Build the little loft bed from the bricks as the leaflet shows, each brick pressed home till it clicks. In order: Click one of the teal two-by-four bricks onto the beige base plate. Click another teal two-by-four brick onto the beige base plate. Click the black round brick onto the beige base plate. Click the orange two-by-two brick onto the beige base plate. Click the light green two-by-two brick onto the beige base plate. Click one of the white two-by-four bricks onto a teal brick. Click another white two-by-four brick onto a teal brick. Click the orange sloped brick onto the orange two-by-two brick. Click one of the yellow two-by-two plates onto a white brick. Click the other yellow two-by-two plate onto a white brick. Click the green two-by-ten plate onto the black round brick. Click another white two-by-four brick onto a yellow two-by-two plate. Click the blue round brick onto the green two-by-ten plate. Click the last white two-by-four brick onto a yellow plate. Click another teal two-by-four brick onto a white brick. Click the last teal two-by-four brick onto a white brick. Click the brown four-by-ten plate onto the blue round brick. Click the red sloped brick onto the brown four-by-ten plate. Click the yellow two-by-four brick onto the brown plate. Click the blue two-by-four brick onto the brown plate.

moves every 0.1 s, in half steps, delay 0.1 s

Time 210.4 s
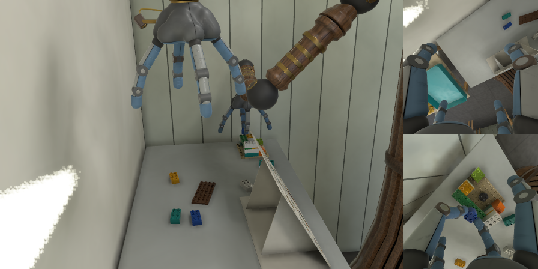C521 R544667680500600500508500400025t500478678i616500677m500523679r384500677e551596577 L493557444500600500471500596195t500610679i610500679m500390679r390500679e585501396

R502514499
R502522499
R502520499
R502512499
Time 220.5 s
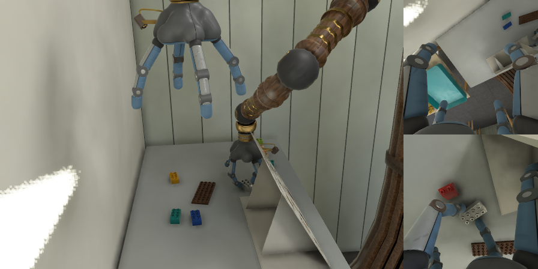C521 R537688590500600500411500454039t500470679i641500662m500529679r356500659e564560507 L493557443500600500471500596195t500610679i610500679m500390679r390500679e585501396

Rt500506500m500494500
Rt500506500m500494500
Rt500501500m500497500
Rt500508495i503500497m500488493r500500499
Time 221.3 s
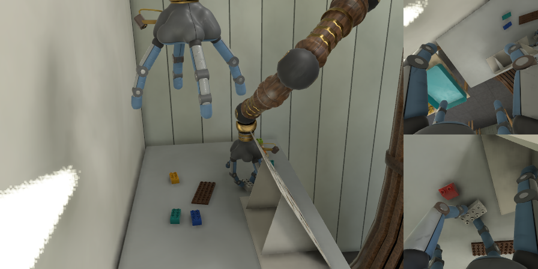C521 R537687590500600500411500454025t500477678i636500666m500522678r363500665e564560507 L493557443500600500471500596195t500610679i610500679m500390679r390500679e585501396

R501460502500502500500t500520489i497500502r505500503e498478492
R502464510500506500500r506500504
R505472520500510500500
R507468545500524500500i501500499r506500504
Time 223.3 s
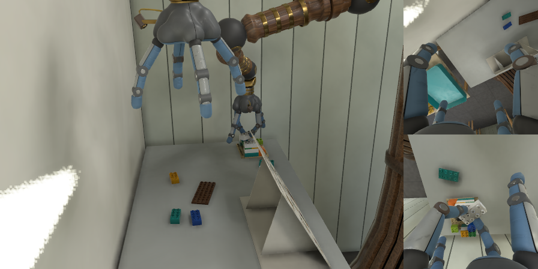C521 R545663660500600500432500573025t500477678i623500675m500522678r385500677e523544572 L493557444500600500471500596195t500610679i610500679m500390679r390500679e585501395

R512502583502544499500e496500583
R511504581501544502500e501504583
R510506579501542502500
R512512574502540499500
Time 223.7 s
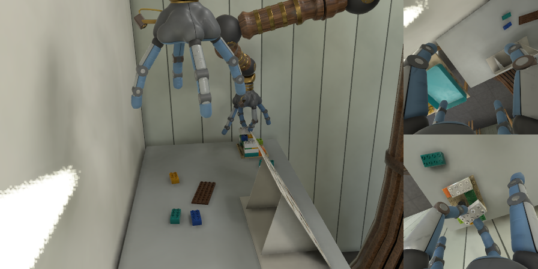C521 R547664679501600500461501592025t500477678i623500675m500522678r385500677e522544592 L493557444500600500471500596195t500610679i610500679m500390679r390500679e585501396

R510518561503534501500
R508516536501522502500
R504510514501510502500
R501510502
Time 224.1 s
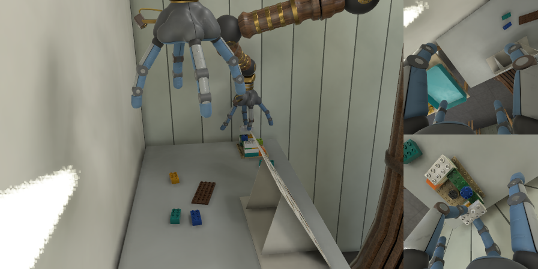C521 R549668692501600499485501599025t500477678i623500675m500522678r385500677e524545606 L493556444500600500471500596195t500610679i610500679m500390679r390500679e585501396

R502516499
R504516498
R504514498
R502508499
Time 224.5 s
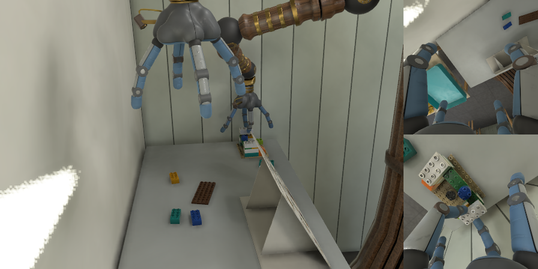C521 R549671693500600500486500599025t500477678i623500675m500522678r385500677e524547607 L493557444500600500471500596195t500610679i610500679m500390679r390500679e585502395

R502504499
hold
hold
hold
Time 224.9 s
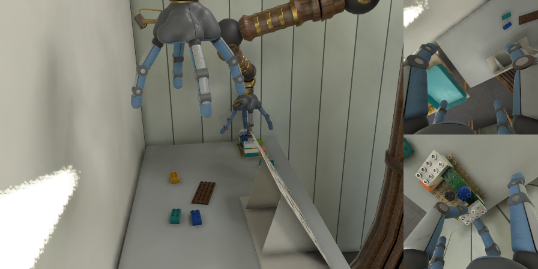C521 R549673693500600500486500599025t500477678i623500675m500522678r385500677e525548608 L493557444500600500471500596195t500610679i610500679m500390679r390500679e585501396

hold
hold
R503496497
hold
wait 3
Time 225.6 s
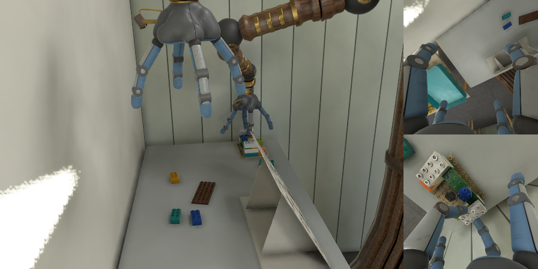C521 R549673692500600500486500599025t500477678i623500675m500522678r385500677e525548607 L493557444500600500471500596195t500610679i610500679m500390679r390500679e585501396

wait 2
R502500499
R503504501
R503506501
R502504499
R504504498
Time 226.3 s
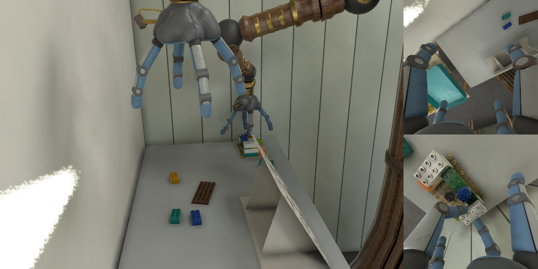C521 R549674693500600500486500599025t500477678i623500675m500522678r385500677e525549608 L493557444500600500471500596195t500610679i610500679m500390679r390500679e585501396

R504504498
hold
R502502499
hold
hold
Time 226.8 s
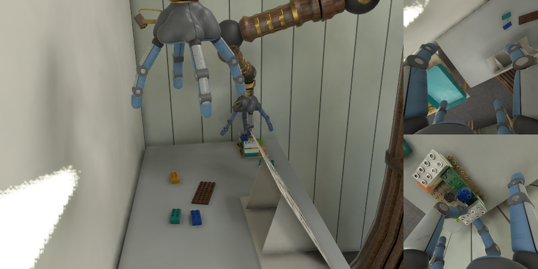C521 R549675693500600500486500599025t500477678i623500675m500522678r385500677e525549608 L493557444500600500471500596195t500610679i610500679m500390679r390500679e585501396

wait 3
R502508499
R502514499
R502518499
R501524497
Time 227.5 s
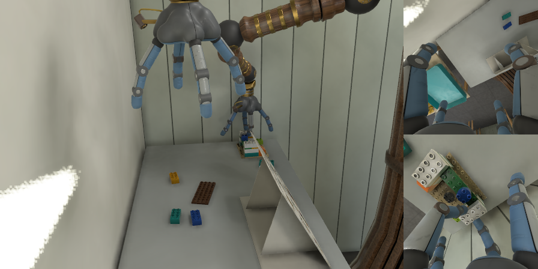C521 R549675693500600500486500599025t500477678i623500675m500522678r385500677e525550608 L493557444500600500471500596195t500610679i610500679m500390679r390500679e585501396

R501528497
R502530499
hold
hold
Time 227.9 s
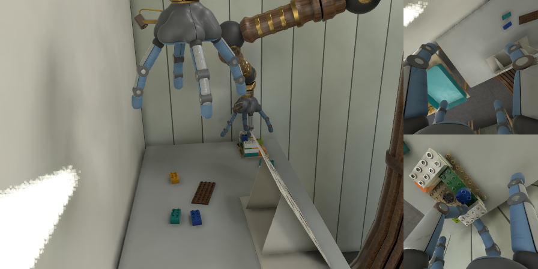C521 R549676693500600500486500599025t500477678i623500675m500521677r385500677e526551609 L493557443500600500471500596195t500610679i610500679m500390679r390500679e585501396

hold
R503512497t500510495i503500498m500485493
R503502497t500501500i501500500m500499500
R502500499t500499500m500500499
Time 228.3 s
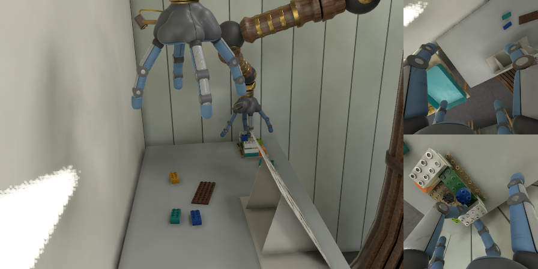C521 R549676693500600500486500599026t500477678i622500676m499522677r385500677e526551609 L493557443500600500471500596195t500610679i610500679m500390679r390500679e585502396

R502500499t500499500m500501500
R504492498t500498499m500501499
R503484497t500498499m500502500r498500499
R501472497t500492500i512500492m500509501r485500492e495490489
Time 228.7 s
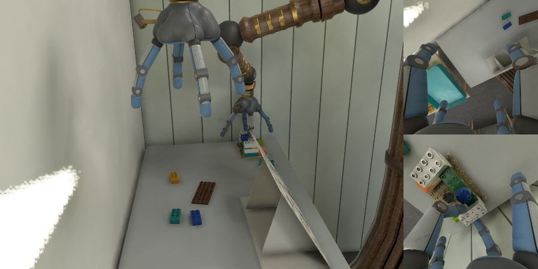C521 R549676693500600500486500599031t500474678i623500675m499524677r385500677e525550609 L493556444500600500471500596195t500610679i610500679m500390679r390500679e585501396

R502466499m501511501r479500489e494488487
R503472497i516500488m501507501r483500490
R504482494i513500490r485500489
R507484486500502500500i510500492r491500492
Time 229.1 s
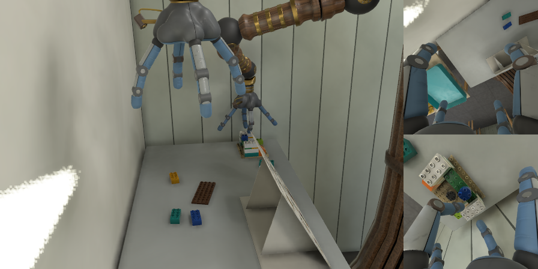C521 R549670692500600500486500599048t500466679i638500665m500533678r364500666e524547607 L493556444500600500471500596195t500610679i610500679m500390679r390500679e585502396

R508482474i506500495r489500491
R514480445500506500500r493500494
R522480419500510500500
R525484405500510500500r497500497
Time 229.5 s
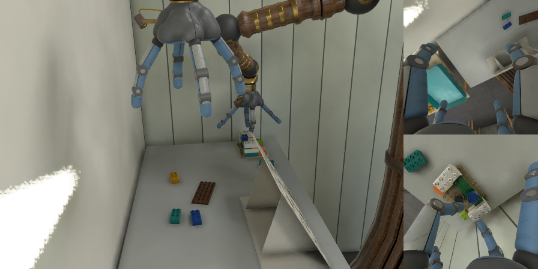C521 R551666683500600500490500599048t500466679i645500658m500534678r356500660e522544601 L493556444500600500471500596195t500610679i610500679m500390679r390500679e585501396

R526488404499510498500e493480422
R524492403497510499500e496484420
R525494405497512499500r497500497
R526502404499512498500r496500496
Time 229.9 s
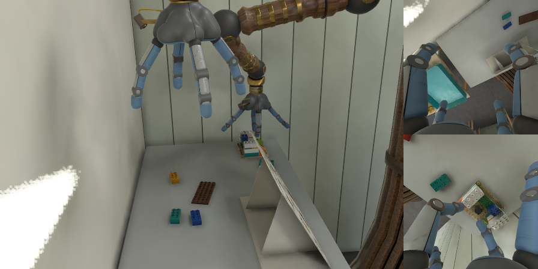C521 R556664662500600500498500600048t500466679i645500658m500534678r357500660e521539584 L493557444500600500471500596195t500610679i610500679m500390679r390500679e585501396

R525512407500510500500
R525530411498510501500
R523544421497510499500e513520446
R520550442499508498500e512526459
